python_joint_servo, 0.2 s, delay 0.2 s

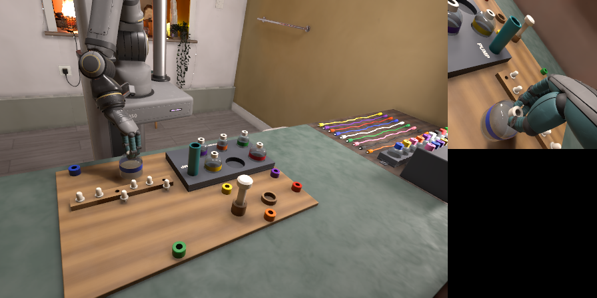R joints 13 13 -22 141 95 29 -131, 372 -120 814, 0 0 -100, 99 16 0, 12, tips 13 27 104, 17 52 105, 3 50 104. Torso joints 496. Base. Camera 919 -292 1177, -64 57 -51, 60 79 13
arm.servo_j([0.235, 0.235, -0.388, 2.462, 1.660, 0.515, -2.288])
arm.gripper.move(0.012)
arm.move_thumb(0.013, 0.027, 0.104)
arm.move_index(0.017, 0.052, 0.105)
arm.move_middle(0.003, 0.050, 0.104)
torso.move(0.496)
base.move(0.000, 0.000, 0.000)

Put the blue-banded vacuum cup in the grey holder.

arm.servo_j([0.172, 0.046, -0.374, 2.491, 1.354, 0.447, -1.956])
arm.gripper.move(0.000)
arm.move_thumb(0.015, 0.045, 0.098)
arm.move_index(0.017, 0.039, 0.101)
arm.move_middle(0.004, 0.045, 0.103)
